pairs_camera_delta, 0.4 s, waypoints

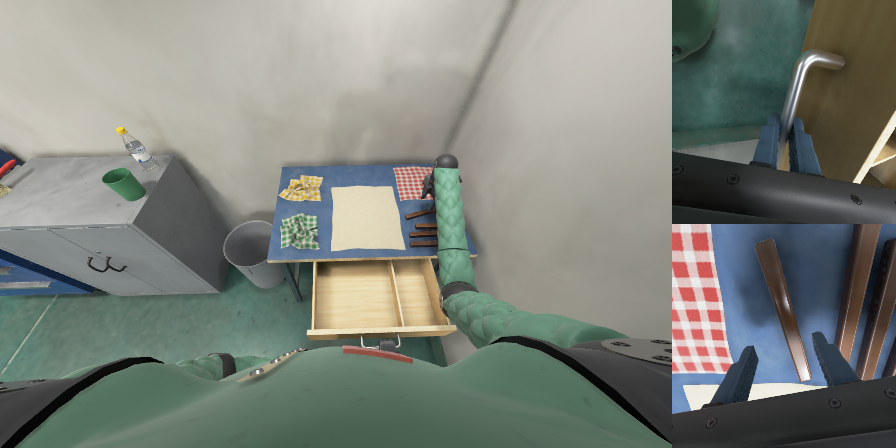R 418 -101 1027, 0 59 81, 26 78 -57, 60. L 168 457 837, -2 10 99, -3 -99 10, 12. Base. Camera 1655, 0 -58 -81

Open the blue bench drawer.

R: position x=+0 y=+0 z=+0 | L: position x=+0 y=+2 z=-5 rotation rx=+0.6 ry=-0.1 rz=+0.7 grip=-3 | base forward=+0 left=+0 turn_left=+0.0
